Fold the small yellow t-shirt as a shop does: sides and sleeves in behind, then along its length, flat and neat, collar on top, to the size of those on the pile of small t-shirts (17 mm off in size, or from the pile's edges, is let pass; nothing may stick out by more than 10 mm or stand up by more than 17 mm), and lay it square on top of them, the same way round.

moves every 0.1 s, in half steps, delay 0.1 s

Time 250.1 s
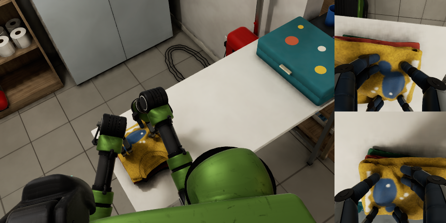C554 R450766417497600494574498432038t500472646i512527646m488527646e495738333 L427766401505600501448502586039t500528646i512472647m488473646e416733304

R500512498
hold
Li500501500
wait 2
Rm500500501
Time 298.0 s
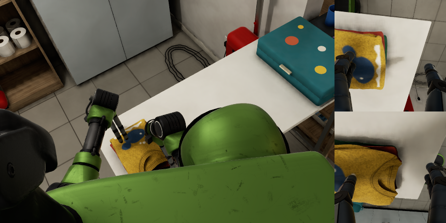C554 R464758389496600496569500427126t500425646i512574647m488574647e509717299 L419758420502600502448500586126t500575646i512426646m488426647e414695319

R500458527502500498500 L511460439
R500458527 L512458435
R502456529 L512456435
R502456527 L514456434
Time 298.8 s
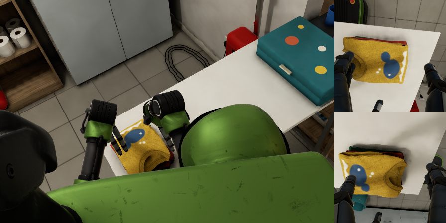C554 R465744400497600497569500427126t500425646i512574647m488574647e505716310 L423744399502600502448500586126t500575646i512426646m488426647e414707301

R500458527 L514458435
R501460525502500498500 L511460439
R501464525 L510464443
R500470518 L508470453
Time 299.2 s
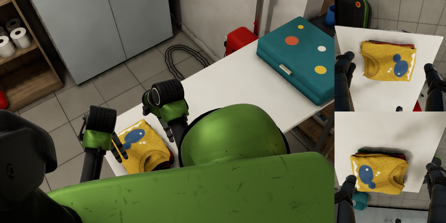C554 R465737404497600498569500427126t500425646i512574647m488574647e503715316 L425737388502600502448500586126t500575646i512426646m488426647e414710294

R501476513 L506478464
R501486506 L504486480
R500492502
L501496496
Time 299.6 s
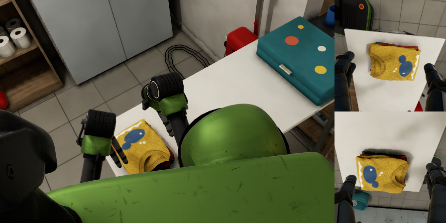C554 R465734407498600498569500427126t500425646i512574647m488574647e502714320 L426734383502600502448500586126t500575646i512426646m488426647e414711290

hold
hold
hold
hold
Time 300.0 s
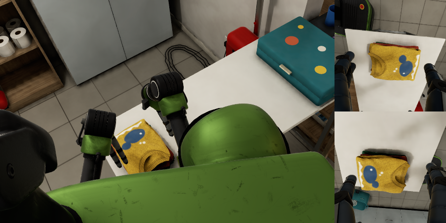C554 R465734407498600498569500427126t500425646i512574647m488574647e502714320 L426733383502600501448500586126t500575646i512426646m488426647e414711290

hold
hold
hold
hold
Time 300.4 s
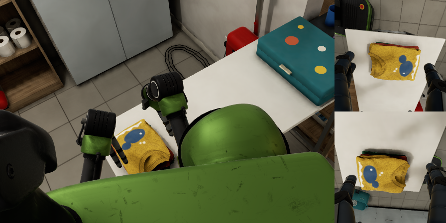C554 R465734407498600498569500427126t500425646i512574647m488574647e502714320 L426733383502600501448500586126t500575646i512426646m488426647e414711290

done
